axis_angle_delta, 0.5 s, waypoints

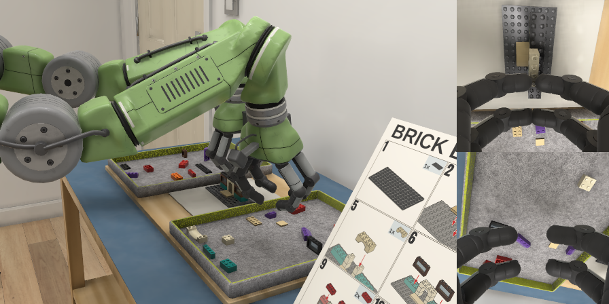R 524 -231 100, 22 10 -97, -43 90 0, 24, tips 18 -20 130, 18 20 130, -18 20 131, -18 -20 131. L 563 -25 76, 4 1 -100, 100 0 4, 2, tips 18 9 131, 18 -9 131, -18 -6 130, -18 6 130. Base. Camera 113 -865 425, 43 85 -31, 89 -45 1

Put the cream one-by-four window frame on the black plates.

right position: 0.0 0.0 0.0; thumb: 0.0 0.0 0.0; index: 0.0 0.0 0.0; middle: 0.0 -0.1 0.0; ring: 0.0 0.1 0.0
left position: 0.0 0.1 -0.9; rotation: -0.50 -0.78 -0.38 0.6; gripper: 0.0; thumb: 0.0 -0.6 -0.3; index: 0.0 0.9 -0.5; middle: 0.0 0.6 -0.4; ring: 0.0 -0.6 -0.4
base: 0.0 0.0 0.0
